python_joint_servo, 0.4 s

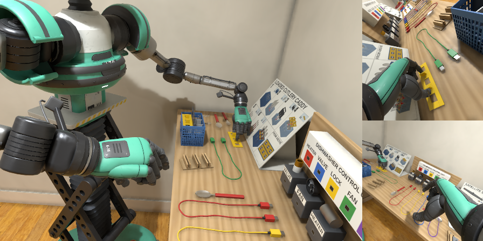R joints 71 97 -82 117 146 -38 -51, 398 -271 270, 6 48 -87, 73 57 37, 46, tips 15 5 125, 15 89 126, 6 43 74, -10 40 66, -22 39 59. L joints 24 46 -9 54 84 -80 -90, 452 457 25, 0 0 -100, -44 90 0, 31, tips 15 -14 124, 15 -78 125, 6 -43 74, -10 -40 65, -21 -39 59. Torso joints 387. Base. Camera 608 -614 583, -34 83 -43, 91 41 7
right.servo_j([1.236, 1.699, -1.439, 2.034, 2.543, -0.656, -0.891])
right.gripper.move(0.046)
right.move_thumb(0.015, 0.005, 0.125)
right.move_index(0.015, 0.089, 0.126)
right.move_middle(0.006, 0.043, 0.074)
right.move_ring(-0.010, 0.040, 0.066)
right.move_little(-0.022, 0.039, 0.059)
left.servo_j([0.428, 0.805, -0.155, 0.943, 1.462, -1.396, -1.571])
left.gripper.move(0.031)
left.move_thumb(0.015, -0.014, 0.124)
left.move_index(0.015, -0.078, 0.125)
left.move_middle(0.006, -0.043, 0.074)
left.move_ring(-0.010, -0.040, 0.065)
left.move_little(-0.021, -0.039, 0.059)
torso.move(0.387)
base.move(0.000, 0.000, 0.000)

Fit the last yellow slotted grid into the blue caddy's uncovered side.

right.gripper.move(0.047)
right.move_little(-0.021, 0.040, 0.059)
left.servo_j([0.421, 0.814, -0.150, 0.966, 1.466, -1.404, -1.554])
left.gripper.move(0.015)
left.move_thumb(0.017, -0.045, 0.117)
left.move_index(0.019, -0.048, 0.118)
left.move_middle(0.006, -0.043, 0.068)
left.move_ring(-0.010, -0.040, 0.061)
left.move_little(-0.020, -0.039, 0.055)
